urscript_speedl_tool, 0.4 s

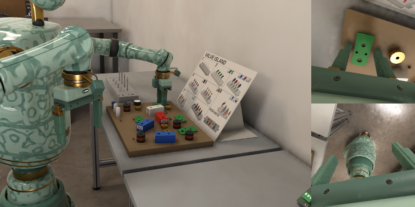R -177 339 728, 0 100 0, -55 0 -83, 110. L 42 508 1421, 0 100 -1, 36 0 -93, 46. Base. Camera 520, 1 34 94, 100 -3 0

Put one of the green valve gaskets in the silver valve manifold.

speedl(in_tool([0.000, 0.000, 0.000, 0.00, 0.00, 0.00]), a=5) # right
rq_move(0) # right
speedl(in_tool([0.000, 0.000, 0.002, 0.00, 0.00, 0.00]), a=5) # left
rq_move(241) # left
set_base([0.000, 0.000, 0.000])
